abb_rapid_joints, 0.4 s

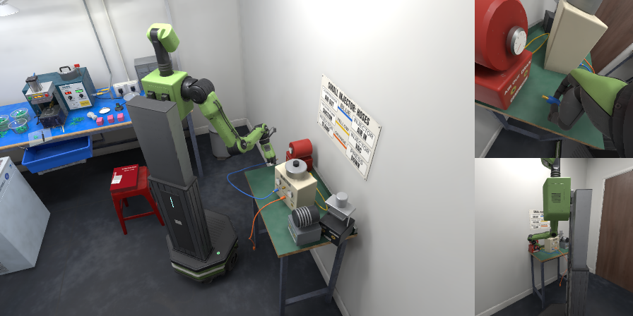R joints -4 28 84 -101 146, 308 -450 861, 17 -12 -98, -81 -58 -7, 1, tips 17 35 106, 18 57 109, 6 45 63, -10 43 56. Torso joints 888. Base. Camera -1040 -930 2131, 67 36 -65, 42 -91 -7
MoveAbsJ [-4.4,27.7,84.4,-101.1,145.9], vmax, fine, tool0;
g_MoveTo 1.1;
Set_thumb [16.6,35.1,105.7];
Set_index [18.3,57.4,108.5];
Set_middle [6.5,45.0,62.9];
Set_ring [-10.0,42.7,56.3];
Set_torso [887.6];
Set_base [0.0,0.0,0.0];

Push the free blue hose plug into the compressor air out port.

MoveAbsJ [-0.3,27.7,77.3,-99.4,143.5], vmax, fine, tool0;
g_MoveTo 0.4;
Set_thumb [20.7,57.6,90.6];
Set_index [24.5,33.5,90.6];
Set_middle [6.4,44.7,63.4];
Set_ring [-10.0,42.4,56.5];
Set_base [-0.1,0.0,0.0];
